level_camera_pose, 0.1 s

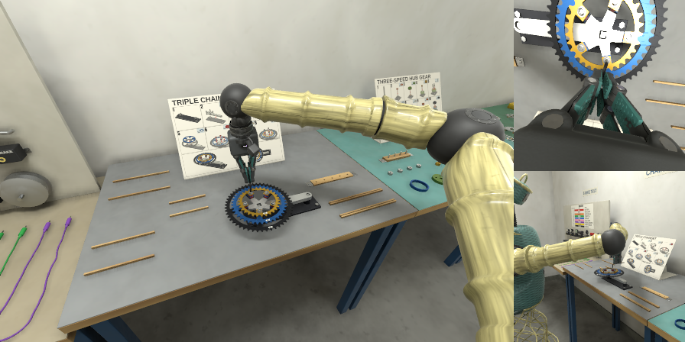R -27 420 559, 10 100 2, -98 10 -15, 5. Base. Camera 1385, 0 59 81, 100 0 0
R493605390510600502402510485005 B500500500

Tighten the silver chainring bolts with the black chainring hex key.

R493605390510599502401510486000
